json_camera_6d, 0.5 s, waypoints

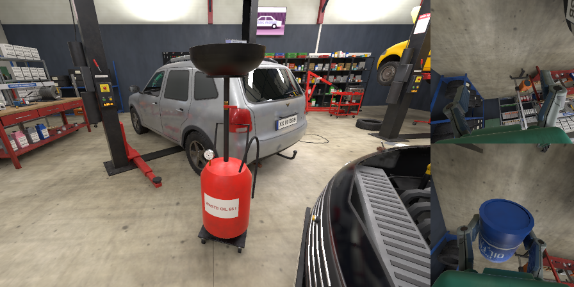R -2023 -1904 6021, -19 92 33, 14 36 -92, 73. L -1993 -1777 5663, -52 84 14, 31 34 -89, 116. Base. Camera 1409, -1 -93 -36
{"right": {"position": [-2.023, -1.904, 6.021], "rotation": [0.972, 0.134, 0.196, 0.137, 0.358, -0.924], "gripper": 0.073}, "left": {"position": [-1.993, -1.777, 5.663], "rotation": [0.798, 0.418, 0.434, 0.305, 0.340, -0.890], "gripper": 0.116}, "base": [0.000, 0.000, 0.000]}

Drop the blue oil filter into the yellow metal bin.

{"right": {"position": [-2.023, -1.905, 6.021], "rotation": [0.971, 0.135, 0.196, 0.136, 0.358, -0.924], "gripper": 0.064}, "left": {"position": [-1.993, -1.777, 5.663], "rotation": [0.798, 0.418, 0.434, 0.306, 0.339, -0.890], "gripper": 0.116}, "base": [0.157, 0.003, 0.086]}
